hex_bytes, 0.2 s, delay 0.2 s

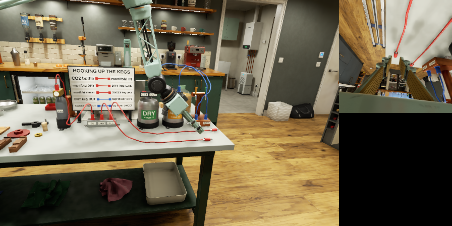R 175 413 968, 67 72 17, -24 -1 97, 31. Camera 497, 2 33 94, 100 -5 0

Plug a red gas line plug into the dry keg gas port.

7F98087FE800800800D37
